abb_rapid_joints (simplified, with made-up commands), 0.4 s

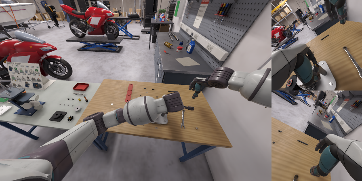R joints 112 68 -111 113 50 -58 70, 692 -365 179, 0 -1 -100, 99 -17 1, 68, tips 21 13 153, 34 102 155, 9 102 154. L joints 58 11 -66 113 10 -105 70, 567 -157 102, 0 -1 -100, -100 -1 0, 0, tips 24 -43 133, 27 -71 135, 9 -55 83. Torso joints 530. Base. Camera 157 10 670, 71 9 -70, 12 -99 0
T_ROB_R: MoveAbsJ [111.6,67.7,-110.7,112.9,50.2,-58.0,69.9], v10, fine, tool0;
T_ROB_R: g_MoveTo 68.3;
T_ROB_R: Set_thumb [21.1,13.2,153.3];
T_ROB_R: Set_index [34.2,101.7,154.7];
T_ROB_R: Set_middle [9.2,102.3,154.4];
T_ROB_L: MoveAbsJ [58.2,10.9,-66.4,112.7,10.1,-104.8,69.7], v10, fine, tool0;
T_ROB_L: g_MoveTo 0.0;
T_ROB_L: Set_thumb [23.9,-43.0,133.1];
T_ROB_L: Set_index [27.0,-71.1,135.1];
T_ROB_L: Set_middle [9.0,-54.6,82.7];
Set_torso [530.4];
Set_base [0.0,0.0,0.0];

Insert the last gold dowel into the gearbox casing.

T_ROB_R: g_MoveTo 69.0;
T_ROB_R: Set_thumb [21.2,13.1,153.3];
T_ROB_R: Set_index [34.2,101.9,154.7];
T_ROB_R: Set_middle [9.1,102.4,154.5];
T_ROB_L: MoveAbsJ [57.9,11.0,-66.5,112.5,9.8,-104.4,69.7], v10, fine, tool0;
T_ROB_L: Set_thumb [24.5,-44.6,131.6];
T_ROB_L: Set_index [26.9,-68.9,134.2];
T_ROB_L: Set_middle [9.0,-54.6,83.5];
Set_base [-0.1,-0.1,0.0];
